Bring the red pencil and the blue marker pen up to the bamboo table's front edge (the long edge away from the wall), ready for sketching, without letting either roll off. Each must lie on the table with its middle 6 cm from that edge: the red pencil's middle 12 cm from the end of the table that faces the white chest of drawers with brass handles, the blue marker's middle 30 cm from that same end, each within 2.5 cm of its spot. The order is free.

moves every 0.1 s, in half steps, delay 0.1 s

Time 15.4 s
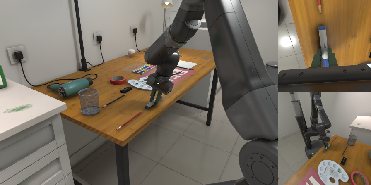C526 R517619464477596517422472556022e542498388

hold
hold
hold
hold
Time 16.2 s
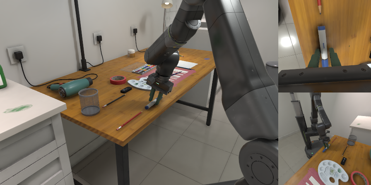C526 R517619464477596516422472556026e542498388

R511428480500500500540
R515408467500500500540
R516404455500500500540
R516412448500500500540
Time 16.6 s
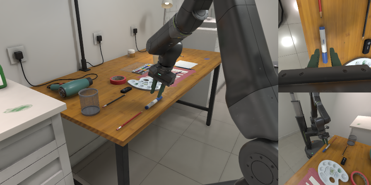C526 R519605460477596517422472556038e546491379

R514430454500500500540
R512452464500500500540
R506476479500500500536
hold
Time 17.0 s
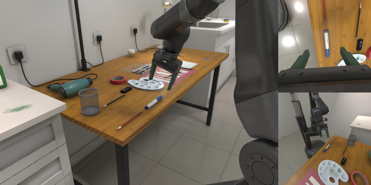C526 R522590451477596517422472556095e552482365

hold
hold
hold
hold
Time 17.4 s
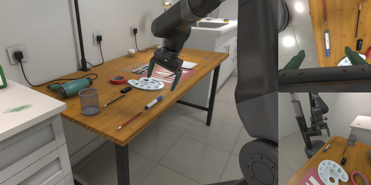C526 R522589450477596517422472556110e552482364

hold
hold
hold
hold
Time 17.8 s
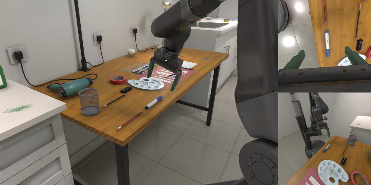C526 R522589450477596517422472556110e552482364

hold
hold
hold
hold
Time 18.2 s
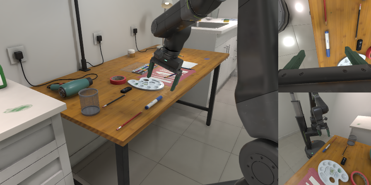C526 R522589450477596517422472556110e552482364

done
